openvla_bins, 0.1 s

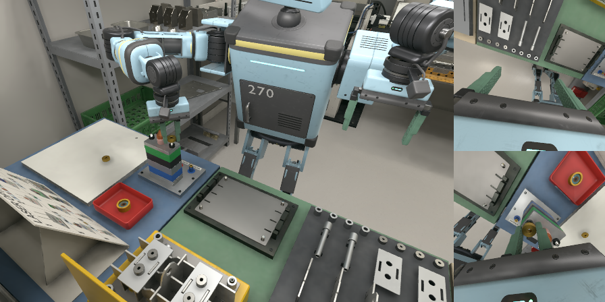R -169 -40 810, -4 79 61, -94 18 -28, 27. L 322 -44 577, -4 79 61, -91 -28 31, 110. Base. Camera 648, 3 -79 -61

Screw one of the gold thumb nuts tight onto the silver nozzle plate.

128 130 129 128 128 128 40 128 128 128 128 128 128 255 128 128 128
